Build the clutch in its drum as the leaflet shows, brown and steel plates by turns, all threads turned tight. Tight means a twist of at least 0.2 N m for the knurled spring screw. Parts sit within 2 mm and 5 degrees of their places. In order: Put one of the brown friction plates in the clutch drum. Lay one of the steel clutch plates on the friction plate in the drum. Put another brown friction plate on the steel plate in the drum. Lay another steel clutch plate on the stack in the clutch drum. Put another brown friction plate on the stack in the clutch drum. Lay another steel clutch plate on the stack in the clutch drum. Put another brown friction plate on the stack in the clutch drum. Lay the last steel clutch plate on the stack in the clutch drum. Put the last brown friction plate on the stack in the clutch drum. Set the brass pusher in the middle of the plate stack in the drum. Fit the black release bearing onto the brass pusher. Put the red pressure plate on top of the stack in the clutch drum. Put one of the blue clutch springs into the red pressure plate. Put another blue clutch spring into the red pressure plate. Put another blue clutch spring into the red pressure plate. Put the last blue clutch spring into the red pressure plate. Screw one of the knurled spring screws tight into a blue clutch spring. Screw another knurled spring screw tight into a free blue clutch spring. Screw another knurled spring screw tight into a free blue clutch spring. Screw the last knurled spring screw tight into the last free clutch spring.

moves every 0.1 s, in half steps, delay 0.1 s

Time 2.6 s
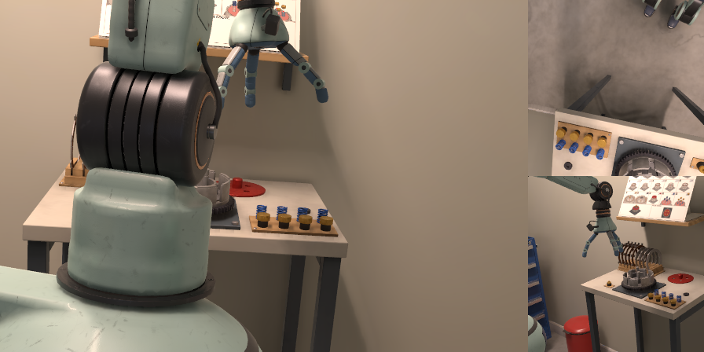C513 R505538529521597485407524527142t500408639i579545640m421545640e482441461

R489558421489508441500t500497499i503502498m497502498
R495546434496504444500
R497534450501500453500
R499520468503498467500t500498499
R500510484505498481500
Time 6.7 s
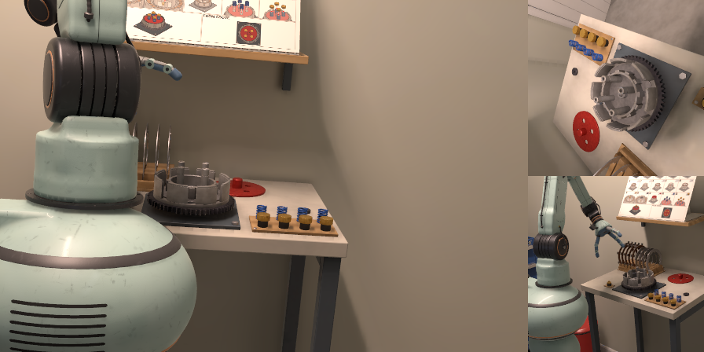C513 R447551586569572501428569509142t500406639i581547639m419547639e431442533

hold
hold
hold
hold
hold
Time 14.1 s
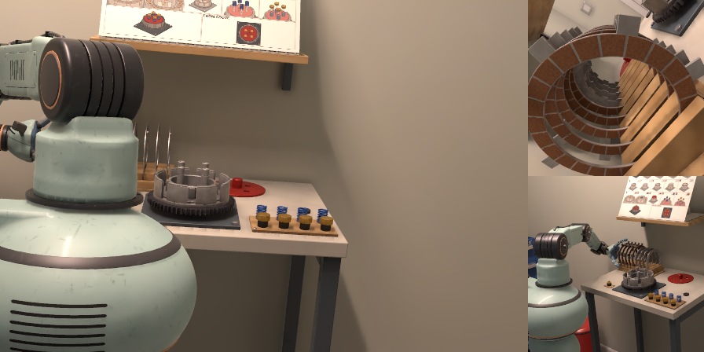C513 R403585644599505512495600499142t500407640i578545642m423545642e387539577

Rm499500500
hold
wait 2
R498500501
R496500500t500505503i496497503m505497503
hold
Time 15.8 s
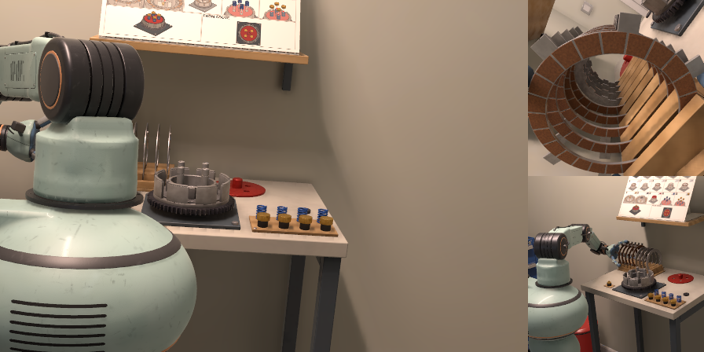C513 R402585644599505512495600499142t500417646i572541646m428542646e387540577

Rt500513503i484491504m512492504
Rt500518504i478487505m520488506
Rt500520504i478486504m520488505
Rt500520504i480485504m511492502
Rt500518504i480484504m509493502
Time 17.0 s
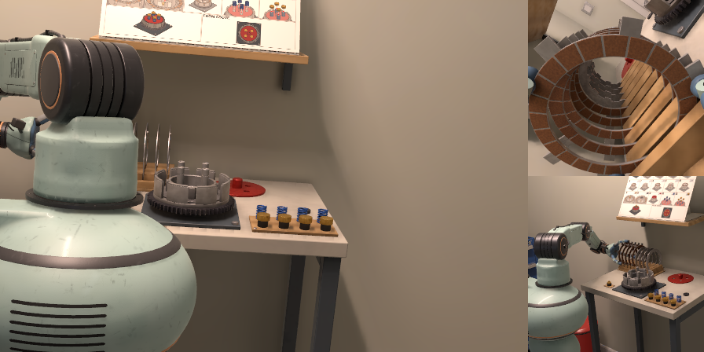C513 R402582644599505512495600499132t500422647i562538649m439536650e387537577

R501456478t501519504i484479503
R505458461
R505460443502500504500
R504464430502500510500t501520504i484478503m507492502
R503462422502502523500
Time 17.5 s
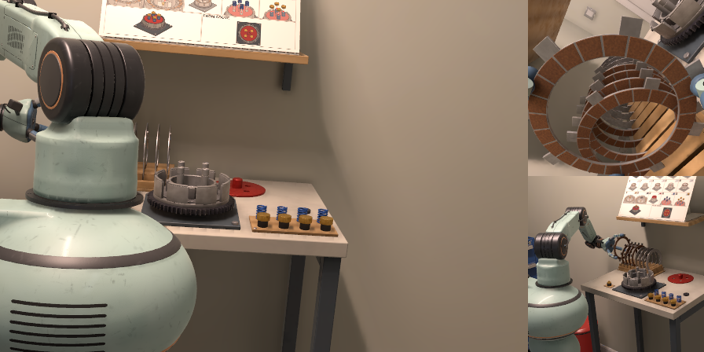C513 R403571634599507513493600500133t500421647i563538649m439536650e386516575

R505460417501504537500t501520504i485477503m506493502
R515458415501504546500
R529460417503506551500t501520504m505493501
R548468426504508553500t501520504m504493501
R568478441502510554500t501521505i484477503
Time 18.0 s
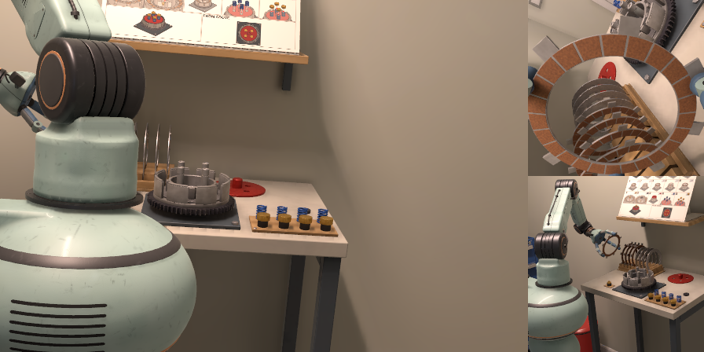C513 R407563614592537512462592502133t500421647i563537649m439536650e393479563

R588492461501512552500t501521505
R602502474501514552500t502521505m503494502
R612510486500514550500t502521505m502494501
R612514492500514548500t502521505
R613516494500514548500t502521505
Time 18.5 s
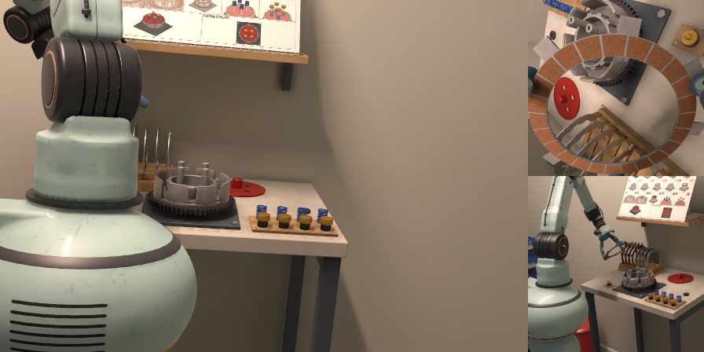C513 R433563603562579505421561511133t500421647i563537649m438536650e420452549

R614518496501514546500t502521505m502493501
R615522497501514548500t502522505
R611528499501514548500t502522505m501493501
R601534501501514546500t502522505
R587540503501512541500t502522505i484478503
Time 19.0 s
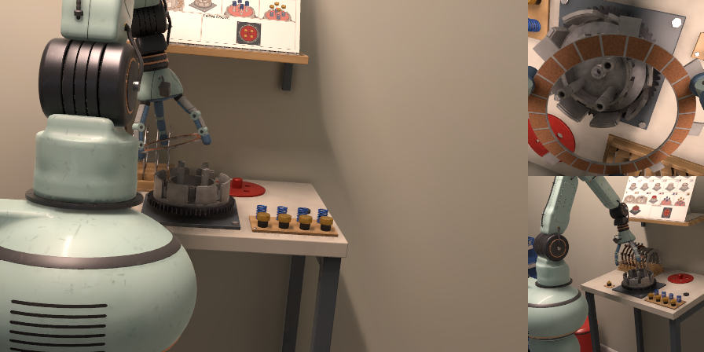C513 R462571602521598499405520523133t500421647i563537649m438535649e443446543

R559534505502508530500t502522505m501494501
R534526502502504519500t502522505
R513512501502502510500t502522505
Rt502523505
Rt502523505
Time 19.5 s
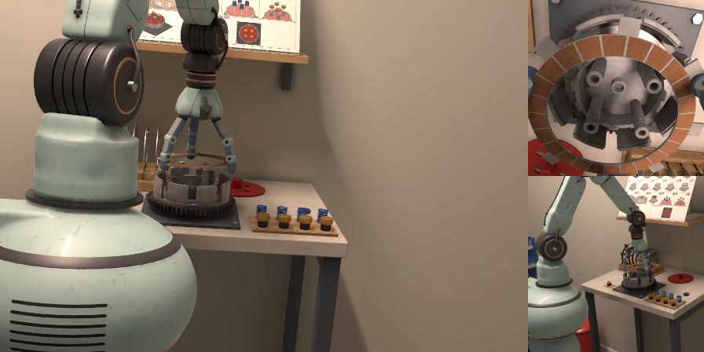C513 R473577602499600500404499529133t500421647i563537649m437535649e455450549

Rt502523505
Rt502523505
R499504498t502523505
R496508495500498500500t502523505
R494512492501498502500t502523505
R494516492503498501500t502523505
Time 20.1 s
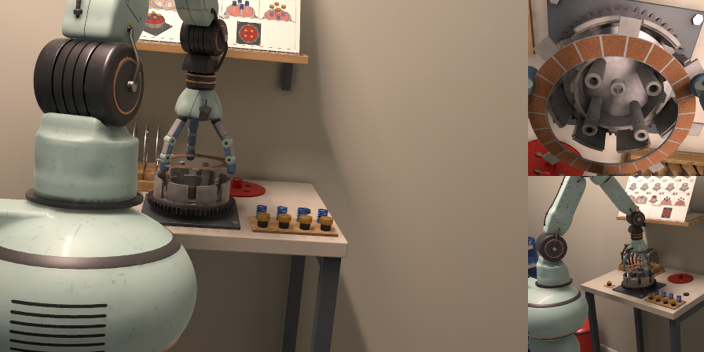C513 R473578602499600500404499528133t500421647i562537649m437535649e455450549

R497514493503498501500t502523505
R498510495t502523505i485478503
R499504498t502523505
Rt502523505
Rt502523505
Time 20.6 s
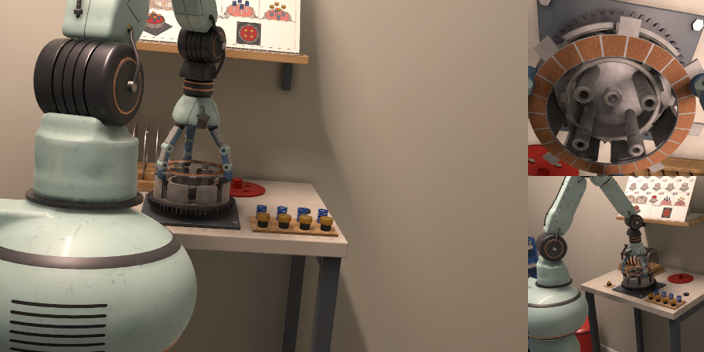C513 R472581600498600502404498527133t500421647i562537649m437535649e455450550

Rt502523505
Rt502517504i486488503m501495501
Rt501506501i496494501m500498500
Rt500499500i501500500m499501500
Rt500496500i504500500m498502500
Rt500495499i505501499m496503498
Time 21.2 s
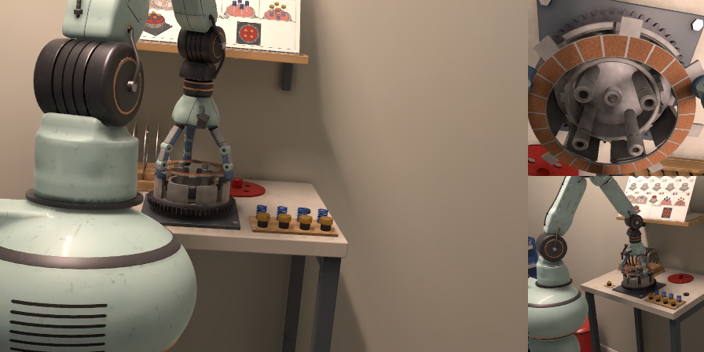C513 R472581600498600502404498527137t500419647i563539648m436536649e455450550

Rt500494497i510503497m491505496
Ri509504496m492505496
Rt500498499m493504497
Rm496503498
Rt500501500i502501499
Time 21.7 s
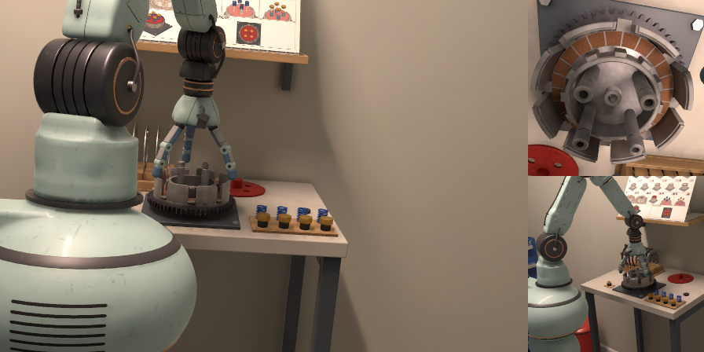C513 R472581600498600502404498527142t500412644i574543645m427542645e455450550

hold
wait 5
R500490500501500502500
R500476500499502503500t500498498i502501498m498501498
R507464506498506510500
R515460513494510522500t500498499
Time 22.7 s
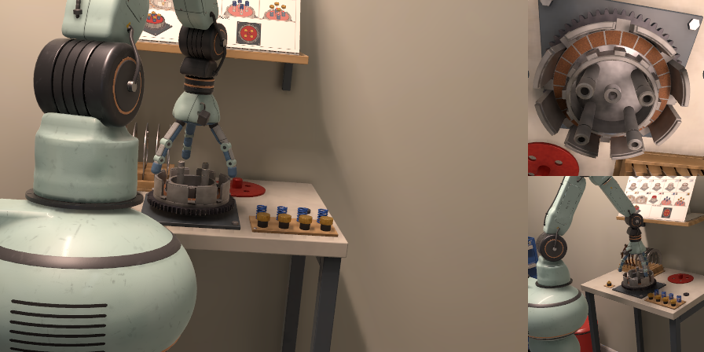C513 R472579600497600502404497527142t500413644i575544644m425543644e455449548

R523468523491516535500
R528478529491520543500
R532480532491524550500
R531482530491524550500
R531484530490524551500
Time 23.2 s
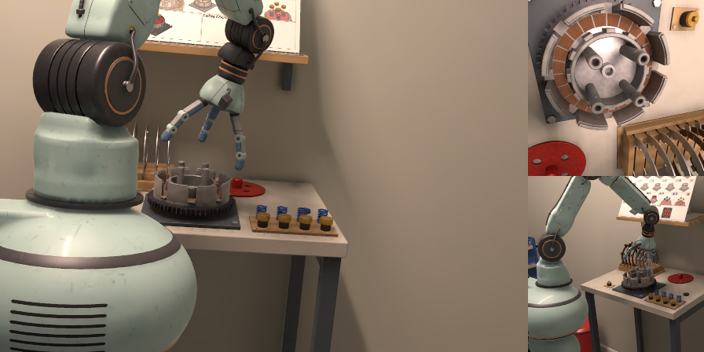C513 R477570606465594498415470543142t500411643i577545642m424544643e466454552

R529484531489524549500
R526486534489522549500
R525488537488522551500
R519492542487522550500
R512496552485520550500
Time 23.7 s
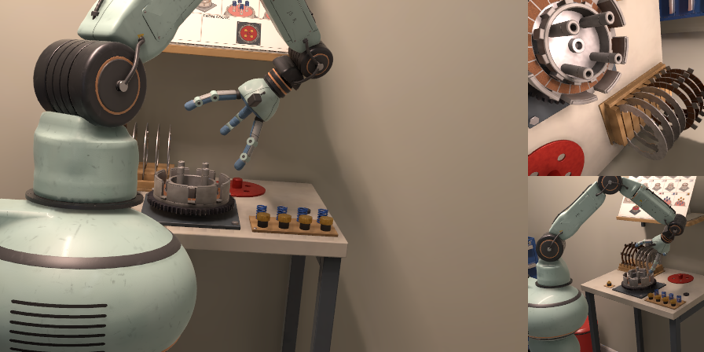C513 R483565616427568501448443563142t500411643i577545642m423544643e485471562

R500502565483518551500
R487510576479516551500
R469520584479512546500
R454530588479508542500
R440544581480502535500
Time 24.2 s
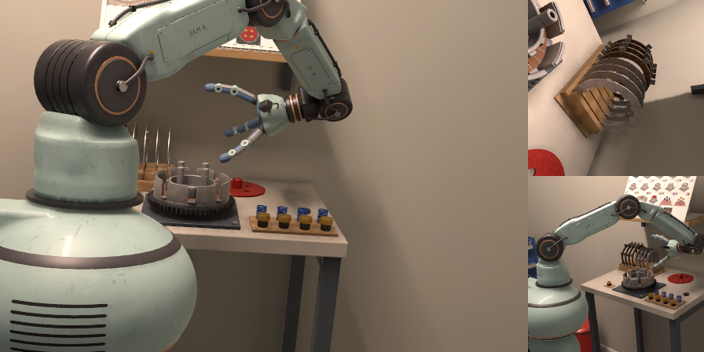C513 R482564634405530505485439578142t500411643i577545642m423544643e495499574

R435554570482498528500
R447546548488498516500
R462532528493500510500
R480516513
R493508505498502501500
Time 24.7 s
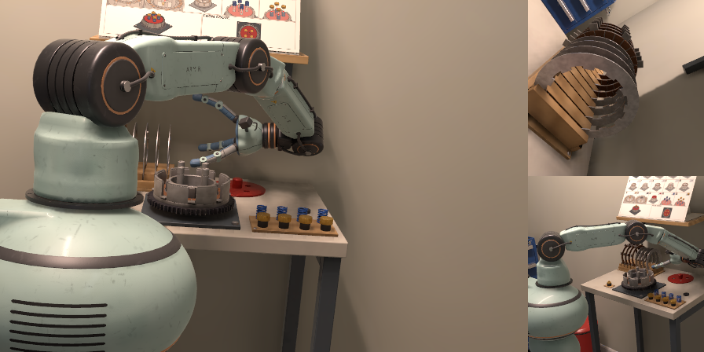C513 R470573649401510501496448585142t500411643i577545642m423544643e491528584

hold
hold
R494506501498498501500
R487514499499496503500
R476524500500494504500
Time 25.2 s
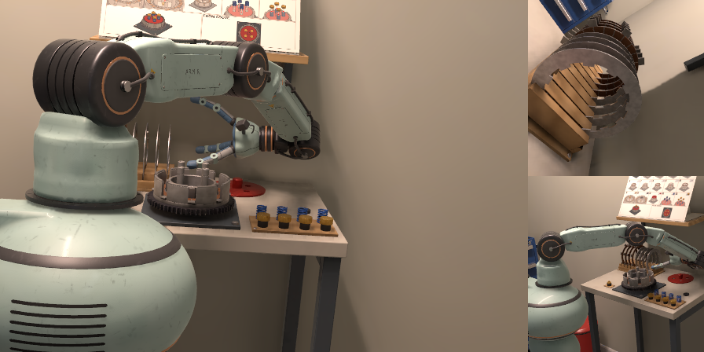C513 R468575650400509501497449586142t500411643i577545642m423544643e490529584

R468532501498494505500
R462530499498494505500
R462524497499492507500
R466516498498492505500
R471512498499494503500
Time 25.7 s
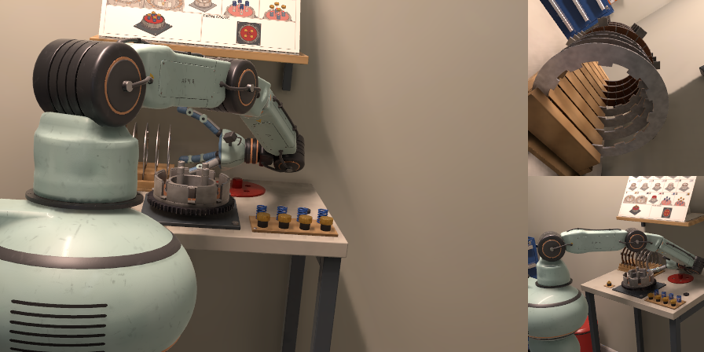C513 R459582650400503495494450586142t500411643i577545642m423544643e486538586

R477506497
R487504499501498502500
hold
hold
R499500498
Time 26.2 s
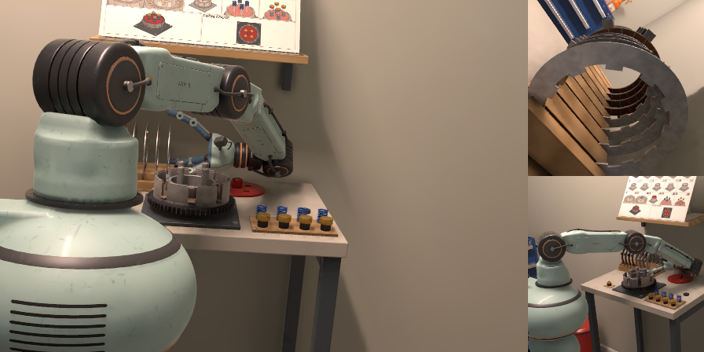C513 R454584649400502491492450586142t500411643i577545642m423544643e483540587

Rt500506503i497498502m503498502
R500500500
hold
Rt500501501i498499502m502499502
Rt500498499i501500500m500501500
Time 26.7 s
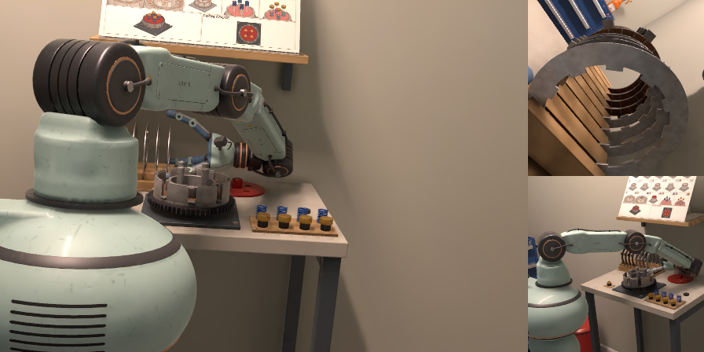C513 R454584649400502491492450586142t500416646i574543644m426543645e483540587

Rt500505501i492495503m508495503
Rt500503501i496497502m504497502
Rt500510504i487492505m513492505
Rt500507503i491495504m509495504
Rt500503502i497499502m504498502
Rt500499499i504503498m498501499
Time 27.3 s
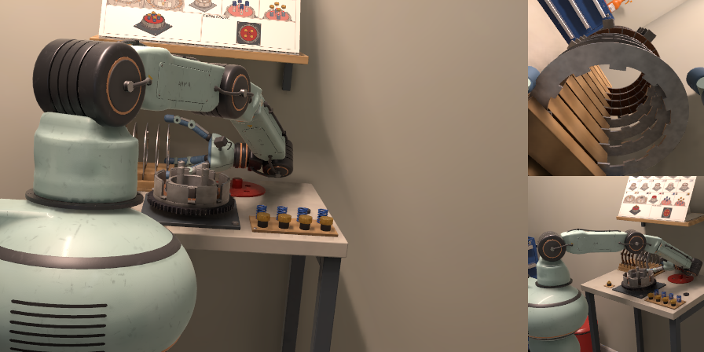C513 R454584649400502491492450586136t500422648i563536649m434539648e483540587

Rt500498499i506504497m496501498
Rt500502501i500500499m502498501
Rt500510503i489493503m514492504
Rt500517504i479488505m524487505
Rt500517504i480488504m523487505
